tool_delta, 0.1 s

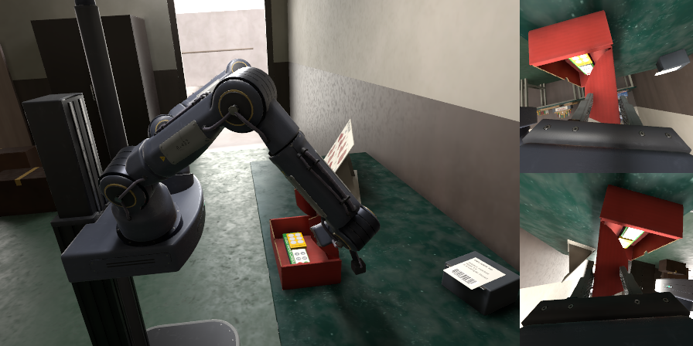R 148 446 721, -6 51 86, -93 28 -23, 48. L 126 446 947, 10 51 -85, 96 -28 -5, 48. Base. Camera 622, -2 37 93, 100 6 0

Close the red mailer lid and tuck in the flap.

R502518504510502483499 L502482504490503517499 B500500500
